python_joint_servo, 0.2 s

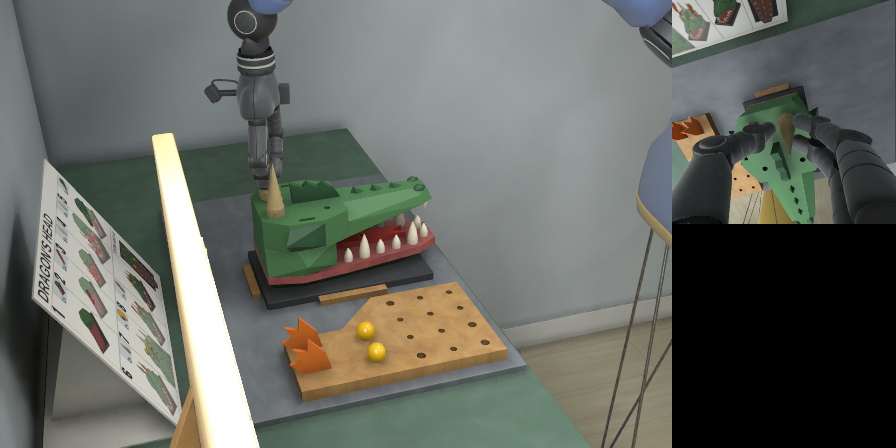R joints 134 18 -143 94 -51 38 -99, 840 -164 217, 0 -1 -100, -19 -98 1, 21, tips 0 -22 177, 15 21 178, -15 21 178. Torso joints 636. Base. Camera 870 1090 809, -10 -87 -49, -99 13 -3
arm.servo_j([2.336, 0.307, -2.493, 1.643, -0.891, 0.669, -1.725])
arm.gripper.move(0.021)
arm.move_thumb(0.000, -0.022, 0.177)
arm.move_index(0.015, 0.021, 0.178)
arm.move_middle(-0.015, 0.021, 0.178)
torso.move(0.636)
base.move(0.000, 0.000, 0.000)

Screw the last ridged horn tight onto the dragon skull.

arm.servo_j([2.330, 0.313, -2.482, 1.643, -0.903, 0.663, -1.728])
arm.gripper.move(0.015)
arm.move_thumb(0.000, -0.017, 0.177)
arm.move_index(0.015, 0.016, 0.178)
arm.move_middle(-0.015, 0.016, 0.178)
